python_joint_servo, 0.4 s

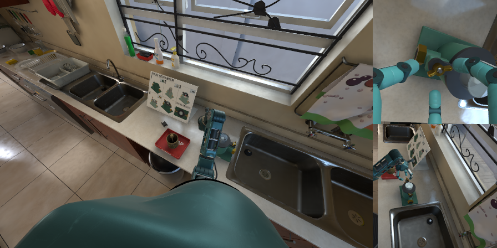R joints -7 24 104 24 -102 117, 542 65 150, 21 -23 -95, -27 -95 16, 52, tips 0 -33 153, 32 18 153, -29 17 153. Torso joints 812. Base. Camera 97 30 799, 55 24 -80, 40 -92 0
arm.servo_j([-0.126, 0.416, 1.813, 0.411, -1.776, 2.039])
arm.gripper.move(0.052)
arm.move_thumb(0.000, -0.033, 0.153)
arm.move_index(0.032, 0.018, 0.153)
arm.move_middle(-0.029, 0.017, 0.153)
torso.move(0.812)
base.move(0.000, 0.000, 0.000)

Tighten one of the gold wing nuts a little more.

arm.servo_j([0.001, 0.559, 1.602, 0.687, -1.915, 2.003])
arm.gripper.move(0.051)
arm.move_index(0.030, 0.017, 0.152)
